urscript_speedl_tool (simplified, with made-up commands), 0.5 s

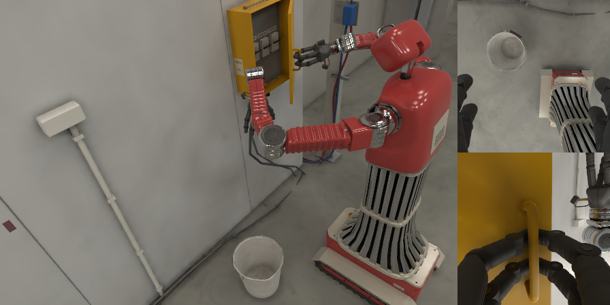R 234 612 1423, -98 17 -8, 8 0 -100, 0, tips 18 -5 146, 18 4 144, -18 4 145, -18 -5 145. L 29 801 1214, 0 100 0, 71 0 71, 126, tips 18 74 147, 18 -74 147, -18 -74 147, -18 74 147. Camera 1805, -9 61 79, 99 14 0

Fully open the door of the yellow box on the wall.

right: speedl(in_tool([0.039, -0.011, -0.223, -0.35, 0.00, -0.07]), a=5)
right: rq_move(255)
right: set_thumb([0.000, 0.000, 0.000])
right: set_index([0.000, 0.000, 0.000])
right: set_middle([0.000, 0.000, 0.000])
right: set_ring([0.000, 0.000, 0.000])
left: speedl(in_tool([0.000, 0.000, 0.000, 0.00, 0.00, 0.00]), a=5)
left: rq_move(0)
left: set_thumb([0.000, 0.000, 0.000])
left: set_index([0.000, 0.000, 0.000])
left: set_middle([0.000, 0.000, 0.000])
left: set_ring([0.000, 0.000, 0.000])
